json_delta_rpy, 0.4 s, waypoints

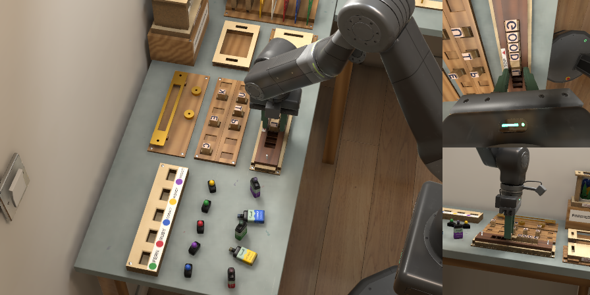R 532 -162 43, 0 -1 -100, -99 -14 0, 30. Camera 250 849 1432, 22 -53 -82, -93 -36 -2

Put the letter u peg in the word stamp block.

{"arm": {"position": {"x": 52.7, "y": -33.1, "z": 19.3}, "rotation": {"roll": 0.3, "pitch": -0.3, "yaw": -0.4}}}
